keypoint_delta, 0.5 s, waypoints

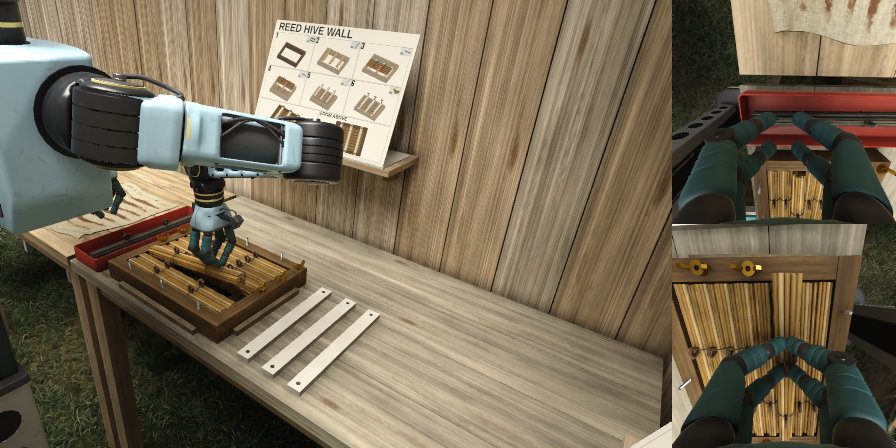R -232 522 856, 4 100 -3, -58 0 -82, 0, tips 19 -4 129, 19 8 129, -19 11 131, -19 -6 131. L -561 508 1044, 0 100 0, 57 0 82, 16, tips 19 16 131, 19 -16 131, -19 -16 131, -19 16 131. Base. Camera 633, 3 44 90, 100 -7 0

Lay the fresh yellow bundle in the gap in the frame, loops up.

R497528502500500500500500500t500525483i500464473m500460470r500539467 L500500500503500503498500496t500500500i500499500m500500500r500500500 B500500500
